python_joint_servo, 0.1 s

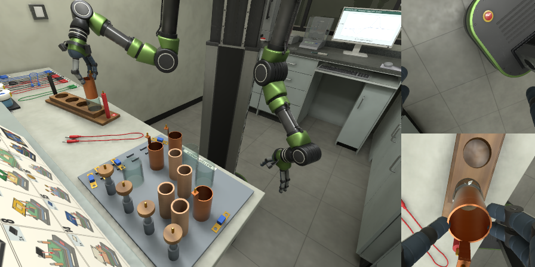R joints 63 -1 124 39 -106 123, 301 -508 1029, -2 0 -100, -98 -19 2, 40, tips 0 -29 145, 12 28 147, -12 29 146. L joints 46 -12 69 -1 -106 0, 166 315 674, -11 -10 -99, -69 -71 15, 126, tips 0 75 145, 12 -74 147, -12 -74 147. Torso joints 733. Base. Camera 915 205 1337, -79 -26 -56, -35 93 6
right.servo_j([1.096, -0.018, 2.165, 0.684, -1.855, 2.151])
right.gripper.move(0.040)
right.move_thumb(0.000, -0.029, 0.145)
right.move_index(0.012, 0.028, 0.147)
right.move_middle(-0.012, 0.029, 0.146)
left.servo_j([0.806, -0.204, 1.209, -0.018, -1.850, -0.006])
left.gripper.move(0.126)
left.move_thumb(0.000, 0.075, 0.145)
left.move_index(0.012, -0.074, 0.147)
left.move_middle(-0.012, -0.074, 0.147)
torso.move(0.733)
base.move(0.000, 0.000, 0.000)

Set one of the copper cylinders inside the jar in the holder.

right.servo_j([1.093, -0.048, 2.116, 0.667, -1.792, 2.103])
right.gripper.move(0.025)
right.move_thumb(0.000, -0.016, 0.142)
right.move_index(0.012, 0.018, 0.145)
right.move_middle(-0.012, 0.019, 0.144)
